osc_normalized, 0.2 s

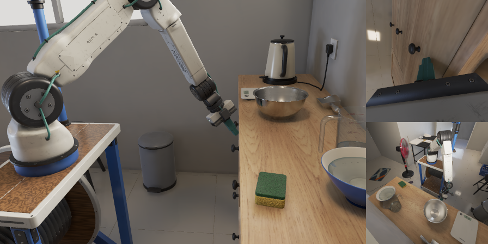R 764 408 160, 56 0 -83, 72 50 49, 0. Camera 764 -697 663, -17 91 -38, 98 17 -5

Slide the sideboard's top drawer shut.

[0.033, 0.000, 0.000, 0.000, 0.000, 0.000, 1.00]
